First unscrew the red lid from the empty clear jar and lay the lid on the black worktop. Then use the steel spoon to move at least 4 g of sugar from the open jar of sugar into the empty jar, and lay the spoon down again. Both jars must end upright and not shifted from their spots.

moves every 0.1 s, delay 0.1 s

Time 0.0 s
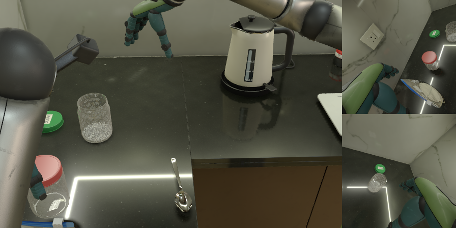C537 R482596449500600500417499556096t515488623i521606624m504606625r487607622l472604602e579583455 L443587338500600500583500444096t515512623i521394624m504394625r487393622l472396602e459586253

hold
R498501498 L501503503501499500500
R495503494500501500500 L502508509503497501500
R488507488500503500500 L505516519506494502500
R482511482500504500500 L508525528510490503500
R477514477500505500500 L510533535513487504500
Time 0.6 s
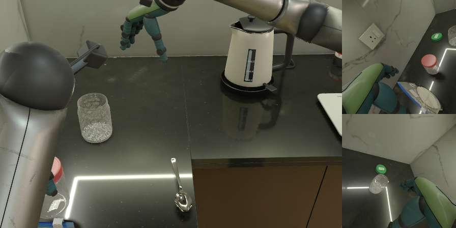C537 R478598446499600500419499558096t515488623i521606624m504606625r487607622l472604602e576583454 L444592344498600506586505450096t515512623i521394624m504394625r487393622l472396602e459589255

R474515474500506500500 L511537540514486504500
R472516472500507500500 L512538541515486504500
R472516471500507500500 L512538541515486505500
R472516471501506500500e470502480 L512537539515485505500
R472517472501506500500e470501478 L512536538516484505500
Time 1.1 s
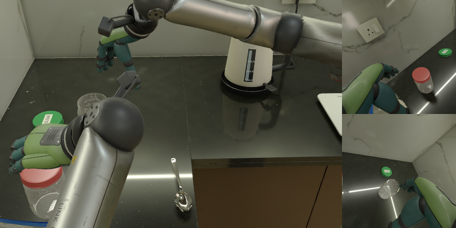C537 R464607431500600500426500567096t515488623i521606624m504606625r487607622l472604602e560587445 L450611366485594531595522478096t515512623i521394624m504394625r487393622l472396602e462606268

R472516472500506500500 L509533533517483505500
R473516471500506500500 L506530529519482506500
R473516471500506501500 L504527524520481506500e522530523
R473516472500507501500 L503524520521480506500e523527523
R473516472500507500500 L502523517522479507500e526527524
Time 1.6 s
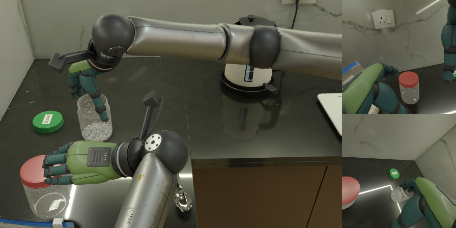C537 R449616416500600500434500575096t515488623i521606624m504606625r487607622l472604602e544588431 L452627383463577552593532520096t515512623i521394624m504394625r487393622l472396602e472624283

R473516471500506500500 L502523514522478507500e529526524
R473516471500506501500e475494465 L500523508522478507500e529523522
R472516471501506501500e475486463 L498524503523479507500e535526518
R474515473501506500500e477482462 L497525497523479506500e538526515
R477514475500506500500e480483461 L496525493522479506500
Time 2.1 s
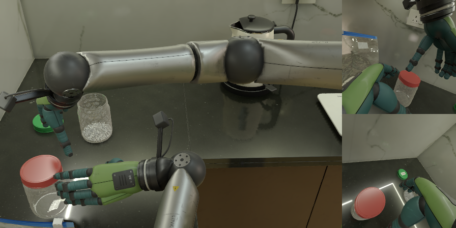C537 R434625400500600500444500583096t515488623i521606624m504606625r487607622l472604602e530585412 L451639388432547557571524566096t515512623i521394624m504394625r487393622l472396602e488639295

R482510481500505501500e485488465 L494524493521479506500
R487506487e491494474 L492523494519481505500e530512519
R494503494500501500500 L490519498514486504500e526509518
R498501498 L487514502509491503500
L486508504505495501500
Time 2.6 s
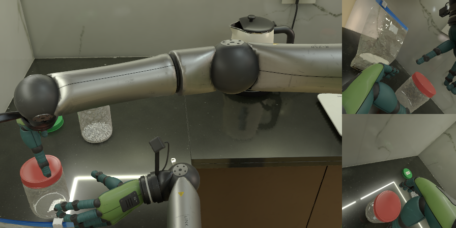C537 R427629392500600500449500586096t515488623i521606624m504606625r487607622l472604602e523580396 L446650385412523542544503590096t515512623i521394624m504394625r487393622l472396602e504646304

L489503504
R500500500 L493500502
L497500501500500500500
hold
hold
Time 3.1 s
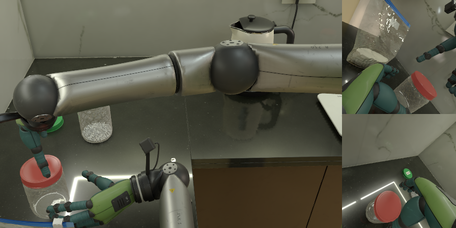C537 R427629392500600500449500586096t515488623i521606624m504606625r487607622l472604602e523580395 L442651386411521540541500591096t515512623i521394624m504394625r487393622l472396602e504645308

R500501500
R499505499 L496500502
R498510498 L491501505
R498515497 L485501508
R498518497 L480501510
R499518498 L477500511e500493515
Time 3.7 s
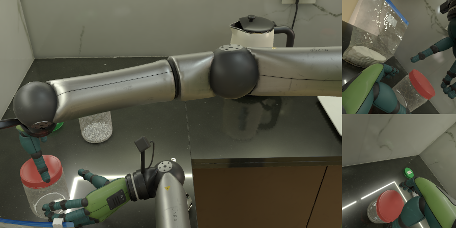C537 R426633391500600500449500586096t515488623i521606624m504606625r487607622l472604602e522582393 L438652388411521540541500591096t515512623i521394624m504394625r487393622l472396602e503643310

R499515499 L478501511e506495517
R500509500 L483501510e507496515
R500504500 L486501507e506497513
L492501504e504498507
Le502500503
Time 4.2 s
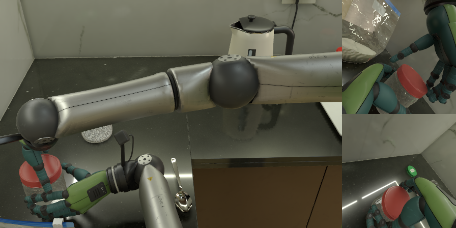C537 R426639391500600500449500586096t515488623i521606624m504606625r487607622l472604602e522585391 L427652393411521540541500591096t515512623i521394624m504394625r487393622l472396602e505641318

hold
Rt500502501m500497500r500497500l500498501 Lt500498501m500503500r500503500l500502501
Rt500508501m500492500r500492500l500494503 L499500500t500492501m500508500r500508500l500506503
Rt500511501m500488500r500488500l500492504 Lt500489501m500512500r500512500l500508504
Rt500512500m500501500r500488500 L499500501t500488500m500512500r500512500
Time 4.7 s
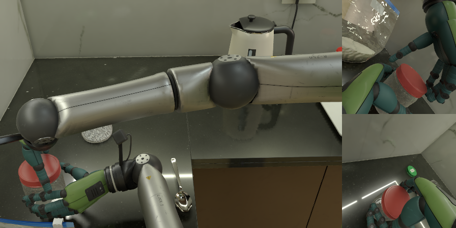C537 R426639391500600500449500586096t515491624i521607624m504604625r488603622l472602604e522585391 L427652394411521540541500591096t515509624i521393624m504397625r488397622l472398604e506640319

Rt500504501i500496501m501499500r500501500l501500500 Lt500496501i500504501m500499500r500501500l500500501
Rt500515502i500489503m501495501r500504500l500502499 Lt500483503i500511504m500502501
R500501499t501531500i499481504m500489501 Lt501464500i499520504m500507500
Rt502542495i499476504m500486501r500496500 Lt502455496i499523504m500513500r500505501
Li500523504r501509501
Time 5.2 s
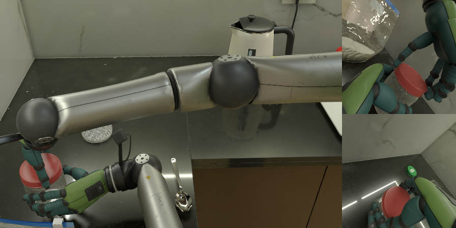C537 R426639391500600500449500586079t515507626i521602625m504601625r487598622l472598605e522585391 L427652394411521540541500591084t515498626i521397625m504401625r487401621l472403606e506640319

Rt503539492i499473503m501483499r500494501l500498501 Lt502456493i500525504m501516499l500501500
Rr500494500
Lr500508501
Rt502540492r500498500 Lm500514500
Ri498475503r500503500
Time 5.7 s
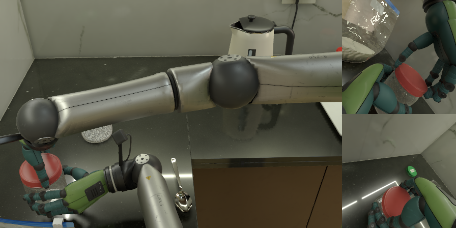C537 R426639391500600500449500586077t516508626i521601626m504600625r487595622l472597606e522585391 L427652394411521540541500591082t515498625i521399625m504403626r487403622l473407608e506640319

hold
Rm501484500r501498500
Rr501494500
hold
Rr500499500
Rr500502500
R500501499500496500500
R501501499500492500500r500497500
R501501500500488500500t501539492r500494501
R501501500499485500500t498539492r500496500
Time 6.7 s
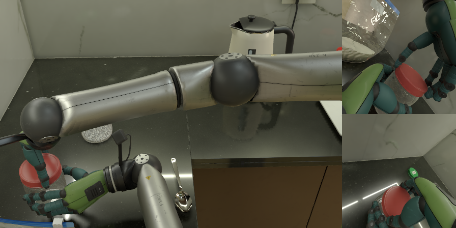C537 R426639391500600501443500582077t519508626i520602625m503600625r487594621l472597606e523585394 L426652394411521540541500591082t516498626i521398625m504403626r487403622l473407608e505640319

R500501500499483500500t495539492r500503500
R500501499500481500500
R500501499500480500500t488539492i503474504m504486500r501503500
R501501499499480500500t485539492i503473504m505486500r501494500 Lt498456494
R501501499499480500500t482539492i504473504
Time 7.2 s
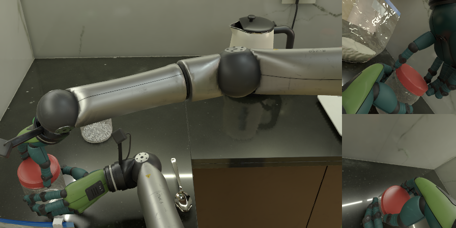C537 R426639391499600501422499562076t527509626i518602625m501599625r487596622l472597606e527587404 L426652394410521537538501592082t518497626i520398625m503402625r487404622l473407608e506640320

R501502500500480499500t479535493i503477504m506486500r500496500e508500517 Lt497456494i501524504
R501502500500479499500t475526495i503483503m507489500r501503500e507498515
R501502500499479499500t476517498i503488503m507491501e507497515
R501502500499482500500t475529494i503480503m507487500r501500500e506496513
R501502500500485500500t480538491i502476503m507484500r501493501e505497510 Lt497456494
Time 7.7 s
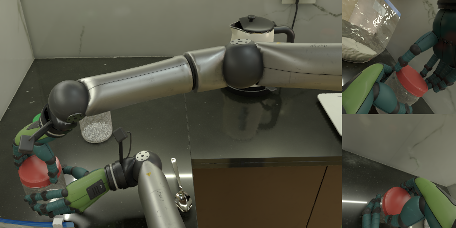C537 R426639391500600500407500537077t520508626i521601626m502600625r488597622l472597606e530587411 L427652394409521536537501593082t516498626i520398625m503403625r487404622l473407608e506639322

R501501501t487540490m505483499e503499506
R501500503500496500500t503541492i497483501m501482499l500499501e502499504
R501500503t510540493 Lt503455493i500522503
Rt513541494r499490501
R501500502500498500500t514541494i495484502m499482500
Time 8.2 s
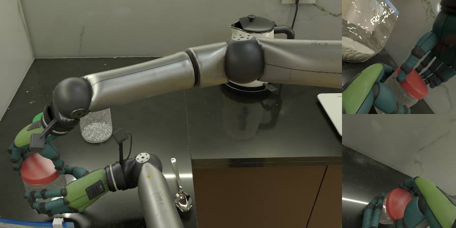C537 R426639391499600500404499526074t501508624i525594627m507601625r489600621l472595607e531586414 L427652395411520540541501591082t512499625i522401626m504403626r488403622l473407608e506640320

R500500501500490500500t513541493 Lt505454494i499519503
R500500501500480499500t512542493
R501501501500472499500e503494507
R501501501500467500500e501491505
R500501501500464501500e498499497
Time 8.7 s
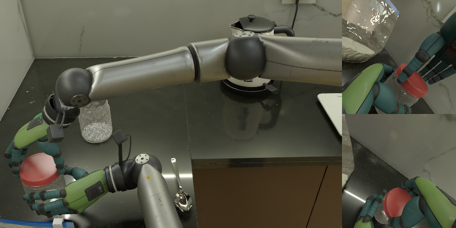C537 R426639392501600500400501493076t514507625i523597627m504600625r487596622l472594607e532585416 L426652394411520540541501591082t514498625i521399626m504403626r487403622l473406608e505640319

R499500500499464501500i496480502
R499500500499466500500t502531496i497486502m501489500r501496500
R499500499499476501500t500509500i499496501m501497500r500499500l500501500
R499500498499487501500t499500500i501501500m500501500r500501500 Lt504456494i499522504
Rt499500500i501502500m501502500r500503500l500501499
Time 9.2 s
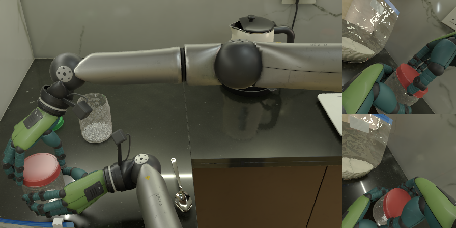C537 R426639392501600500418501442079t515504625i522598627m503599626r486595622l472595607e528585408 L426652394410520540541501591082t514498625i521398626m504402626r487403622l473406607e505640319

R499500499500502501500t499500500i501502499m501503500r500504500l500502499e502498505
R500501500500514501500t499500500i500503499m500504500r500504500e509497521
R501501500500525500500t500494500i500505499m500505500r500506500l500505498e513495528
R501501499500531500500t501487499i499508498r501507500l500507496e511494523
R500500499500534500500t501488498i498508498l500506497e507496514
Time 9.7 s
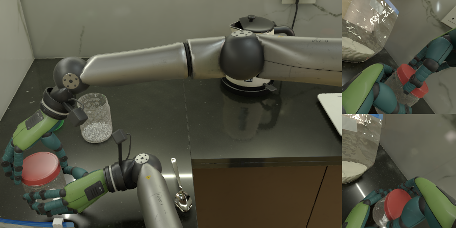C537 R426639392500600500407501463089t514498625i523600626m504605626r486602622l472599605e530584413 L426652394411521540541501591083t516499625i521398625m504403626r487404622l473406607e505640319

R500500498500537500500i498504499e503504505
R500500499500540500500e499511495
R499500499500543500500e493507485
R499500499500547500500
R499500500501550500500
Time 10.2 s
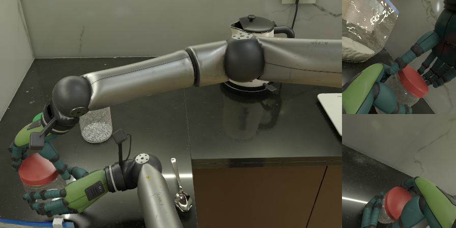C537 R426639391500600499406500535096t515488623i521605624m504606626r487606622l472604603e531585414 L427652394411521540541501591083t515499625i521398626m504403626r487404622l473406607e505640319

R500500500501547500500
R500500499501540500500t500507501i499499500m500498499r500498500l500498501
R501500500500525499500t500512501m500492499r500493500l500494503
R501501499500511499500t500514501i499499500m500488500r500489500l500492504
Rt500509502i498495502m500498501r500496500l500498501
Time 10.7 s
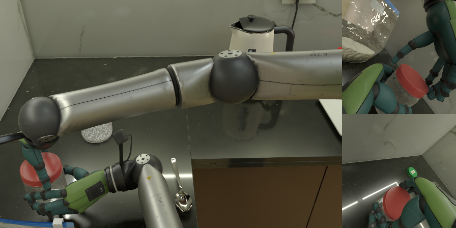C537 R426639391500600500448500585091t515498624i522605625m504603625r487601622l472600605e523584393 L427652394411520540541501591083t515499625i520399626m504404626r487404622l473405607e506640319

Rt501521502i498487503m500496501
Rt502536498i498479504m500491501
R501501498499499499500t502540495i498475504m500488501
R501501499499494499500t502539493i498472503m500485500
R501502499499486500500m501484500r500498500l500499501
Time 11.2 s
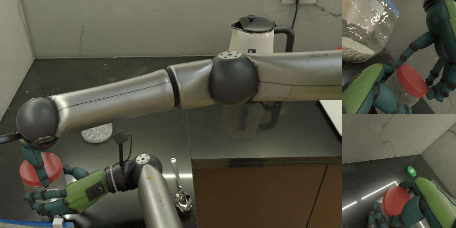C537 R426639391500600501448499585078t516510626i523603625m503603625r487599622l472599605e522584391 L427652394411520540541501591083t515499625i520399626m504404626r487404622l473405607e506641319

R502502500499473500500t501537492i498471503e512501538
R502502500499461499500t501538492e517501546
R502502500499454499500i498474503r501494501e519504543 Lt501454493i500522503r500505500
R501502499499452500500e518506534
R501502499499454500500e514504525
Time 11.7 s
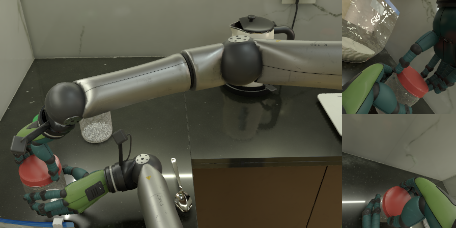C537 R426639392500600501408500539077t515508626i523600626m503601625r487597622l472597606e528584409 L427652394411520540541501591082t516499625i520400626m504403626r487404622l473405607e506640319

R501502499499457500500e507496515
R500502499498459500500e502496506 Lt501456494r500507501
R499501500498461501500e498504495
R499501499498464501500
R499501498499469501500t502542492i498477502m502488500r500497500
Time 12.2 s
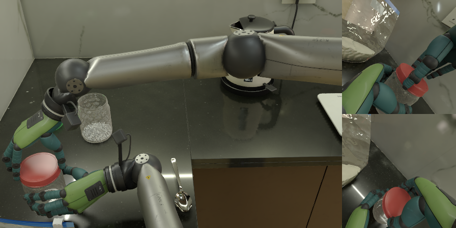C537 R426639393501600501406501465077t515507626i522599626m503600625r487596622l472597606e531584415 L426652394410520540541500591081t516498625i520400626m504402626r487403622l473405607e505640319

R498501498499476501500
R499501497498486501500 Lt500456494i501520504m501515500
R499501497498495502500
hold
hold
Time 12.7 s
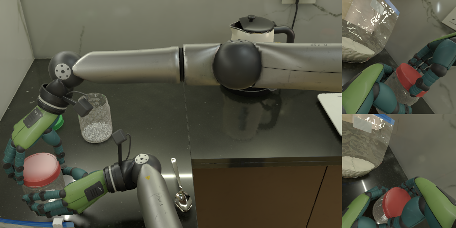C537 R426639393501600501419502441077t514506625i522598626m503599625r487595622l472597606e527585406 L426652394410520539540501591083t515498625i521397625m504402626r487403622l473405607e505640319

R500500500500500500500
hold
hold
hold
R500500500500500500500
Rt503542492i497479502m503488500r501496500
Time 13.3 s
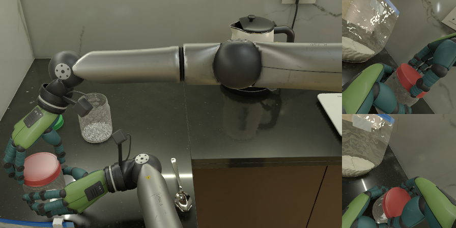C537 R427639393502600502419503442077t514507625i522598626m503600625r487596622l472597606e527585407 L426652394411520540541501591083t515498625i521398625m504403626r487403622l473405607e505640319

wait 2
Rt503540494i498480503r501499500
Rt501520499i499490502m501494501
Rt500499500i500499500m499500500r500499500l500501500
Ri499500500m500501500r500501500
Rt500499500i500501500m500502500r500502500l500502499
Rt500499500i500501500m501502500r500503500l500502499 Lt503455494m499513500r500506500
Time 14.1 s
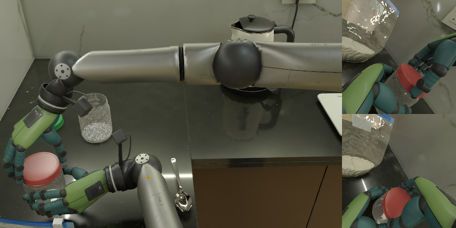C537 R427639393502600502419503442082t514504625i522601626m503601625r487597622l472597606e527584407 L426652394411520540541500591083t514499625i521398625m504403626r487403622l473405607e506640319

Rt500498501i500502500m500503500r500503500l500503499
Rt501488499i500503499m501504500r500507500l500506497
Rt501488498i500504499r500507500
Rt501490498i499504499r501505500 Lm500513499r500507501
hold
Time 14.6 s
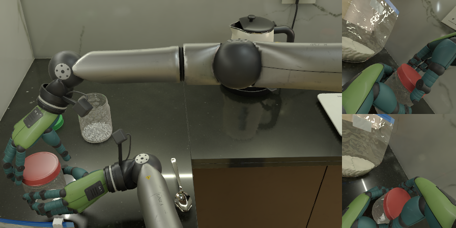C537 R427639393502600502419503442096t515492624i522604625m504606626r487605622l472604603e527584407 L426652394411521540541500591083t515499625i521398626m503403626r487404622l473405607e505640319

hold
Rt500499500
hold
hold
R499500499499502501500
R498500496498508502500e506501514
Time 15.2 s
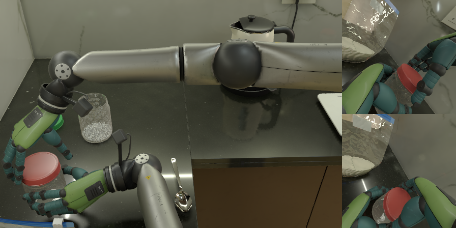C537 R427639393502600502419503442096t515489623i521604625m504606626r488606622l472604602e527584407 L426652394411521540541501591083t515499625i521398626m503403626r487404622l473405607e505640319

R499501496499518501500e510497522
R500501498500528500500e511492524
R501501498500534500500e509492519
R501500498499536501500e505498510
R500500499500537501500e501507500
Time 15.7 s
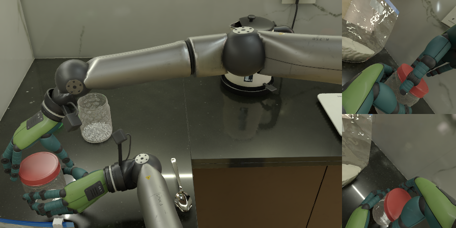C537 R426639392501600501403501477096t515488623i521604625m504606626r488606622l472604602e531582416 L426652394411521540541501591083t515499625i521398626m503403626r487404622l473405607e505640319

R499500499500540500500e495509489
R499500499500545500500
R499500500500550500500 Li499521503m501513499
R499499500501550500500
R500500499501545500500t500507501i499499500m500497500r500497500l500498501 Lt505454494r501506500
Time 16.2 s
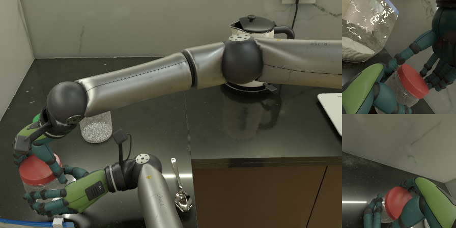C537 R426639391500600499415500553096t515488623i522605624m504606625r488606622l472604602e528584408 L427652394411521540541501591083t514499625i521398626m504404626r487404622l473405607e506640319

R501500499501530499500t500513501m500499500r500492500l500493504
R502501500500515499500t500509502r500495500l500497502 Lm500511500r500505500
Rt500511502i499492502m500496500
R501501499500502499500t501525502i498484504m500492501
Rt502542497i498475504m500487501
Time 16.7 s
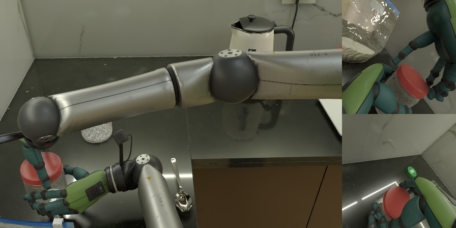C537 R426639391499600500448499586089t515500625i523605625m504605625r488600622l472599605e522583393 L427652394411520540541501591084t515500625i521398625m504404626r488405622l473405607e506641319

R501502498499499499500t502538496i498476504m500489501
R501503499499496499500t503538493i498473503m500487500r500498500l500499500
R502503498499489499500e504499518
R502503499499475499500t501538493
R502503499499462499500
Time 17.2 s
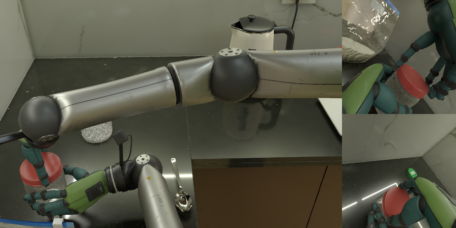C537 R426638391499600501443499582078t516509627i523602626m504602626r488599622l473596606e523583395 L427652394411520540541501591084t515500625i521398625m504405626r487405622l473405607e506641319

R502503499498455499500
R502503499498452499500e518505536
R502503500499453499500e514503526
R502503499499455499500i498476503e509497516 L499500501
R501503500499458500500e503496507
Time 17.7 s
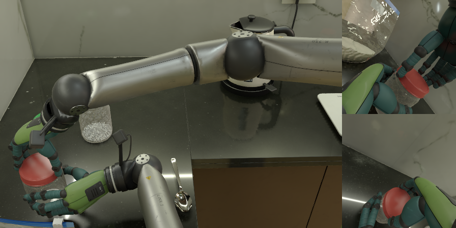C537 R426638392500600501402500518078t513507626i522600626m503600626r488598622l473595607e531584415 L427652394411520540541501591083t516500625i521398625m504404626r487405622l473405607e506640319

R500503500499462501500e499503497
R499503500498465501500t503527498i499486502m501494500l499502499e494508487
R499502499498467500500t501507501i500498501m500499500l500501500
R499502498499473501500t500501500i500502499m500502500r500501500
R499503497499485502500t500501500i501503499m500503500r500502500l500502499
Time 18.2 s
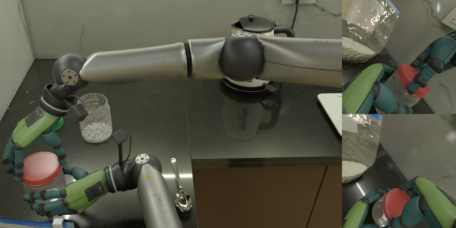C537 R426638393501600501413502451079t513504626i521598627m503599626r488598622l473594607e529584411 L426652394410520539540501591083t516500625i521398625m504404626r487405622l473405607e505640319

R499503499499496501500t499501501i501504499m500504500r500503500l500502499
R499501500499503501500t499501501m500504500r500503500l500503499
R499500499500511501500t499500501m500503500r500504500
R500501500500522500500m500502500l500502499
R500501499500531500500
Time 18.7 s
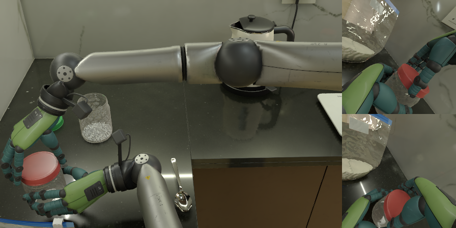C537 R426639392500600500415500447087t512500626i522601626m503604626r488603622l473598606e529585410 L426652394411521540541501591083t516500625i521398625m504404626r487405622l473405607e505640319

R501500499500536501500t501502500
R500500499500537501500t501496500i500501500r500502500l500503499e504500507
R500500499499537500500t502492499i499502500l499505497e499509495
R499500498499542500500e493506486
R499499500500548500500e486497475
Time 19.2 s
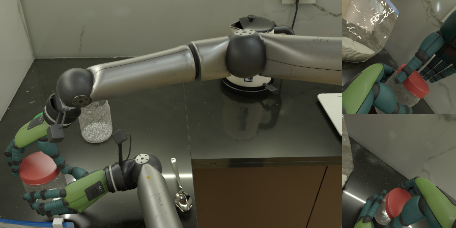C537 R426639391500600500400500508092t513497625i522603625m503605626r488606622l473601604e532585416 L426652394411521540541501591083t516500625i521398626m504405626r487405622l473405607e505640319

R499500500501551500500i499501500e481495463
R499500500501550500500t501498500i499498501m501501500l500501500e479495451 Li499520503r500506500
R500500499501539500500t501504500i499496501r500494500l500497502
R501500499501524499500t501510500i499500500r500489500l500492504
R502500501500512499500i499500500r500489500
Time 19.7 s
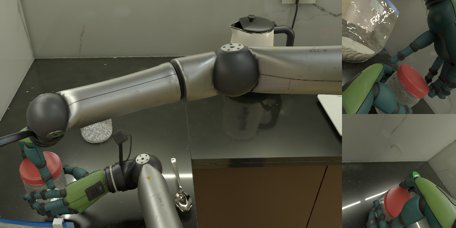C537 R426639391499600500440499580096t514493625i522605624m504607626r488605622l472603603e523583397 L427652394411520540541501591083t515500625i521398625m504405626r487405622l473405607e506640319

Rr500502500l500494503
R501501500r500504500l500495502 Lt502452493r500504500
Rt500495499i499498501m500499500r500502500l500504498
R500501500500499499500t500504502i499491503m500495501r500499500l500506497
R500501500500496499500t501523502i498482505m500490501r500497501
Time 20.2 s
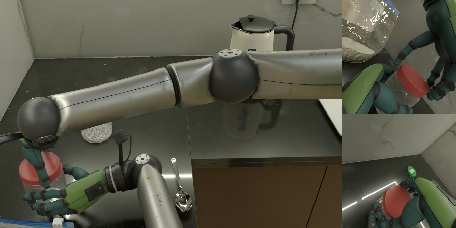C537 R426639391499600500449500586089t515503625i522608624m504607626r488602622l472594607e522583392 L427652394411520540541501591083t516500625i520398625m504405626r487405622l473405607e505640319

R501501499500484500500t502542496i498474505m500486500r500494501
R501501499499469500500t502538494i499475504m500488500
R502502500499459499500t501537493i499474504m501487500e518503546 Lt501453494i501520504
R501502500499454499500i499473504m501486500r500497500l500499501e518503541
R501501499499453500500i499474504e517505532
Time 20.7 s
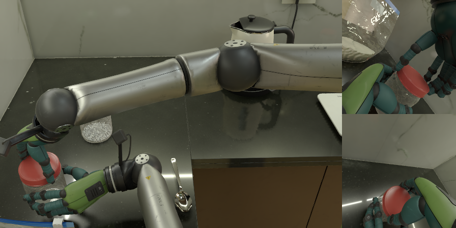C537 R426638392500600501419500559077t516510627i522603625m503602626r487597623l472600604e527584406 L426652394411520540541500591083t516500625i520398626m504405626r487405622l473405607e505640319

R501501499499453500500t502537493r501497500e513503523 Lt500453493m500511499r501505501
R500502499499455500500e506495513
R499501499498459501500e501497503 Lm500512499r501507501
R499501499498462501500t503539493i499477503m502489500r500499500e497505492
R499499499499465501500
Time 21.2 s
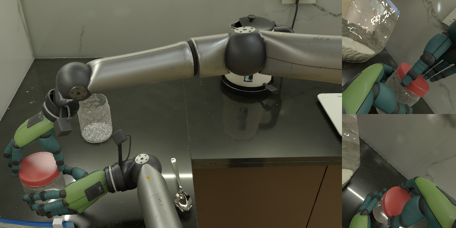C537 R426638392501600501402501481077t514508626i521601626m503601626r488596622l472599605e532583416 L426652394410520540540500591083t517499625i521398625m504403626r488404622l473405607e505640319

R498498498499468501500 Lt499454493m500513499r500507500
R498496497499479501500t504540493i499479503r500501500
R499494496
L502501502500501499500
R498496496498499502500r501497500
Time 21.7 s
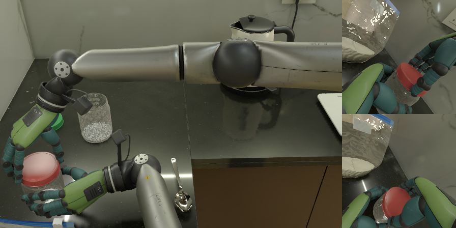C537 R427638393501600502419502441077t514508626i521600626m503600626r487596622l472599605e527584407 L426652394410520539540500592083t516498625i521397625m504403626r488404622l473405607e505640319

Lt498455494
hold
Rr500502500
R499499496
R499501496t502531497i499485503m501492501
